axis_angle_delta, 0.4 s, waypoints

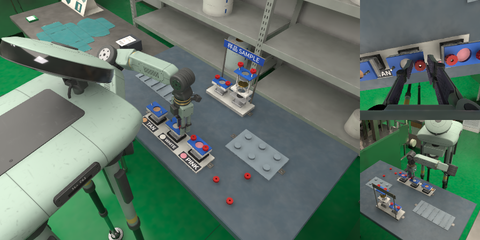R 470 -125 98, 0 0 -100, -38 -92 0, 34. Base. Camera -110 -538 899, 55 40 -73, 59 -81 0

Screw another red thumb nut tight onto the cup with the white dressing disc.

position: -0.1 0.0 0.0; rotation: 0.00 0.00 1.00 50.9
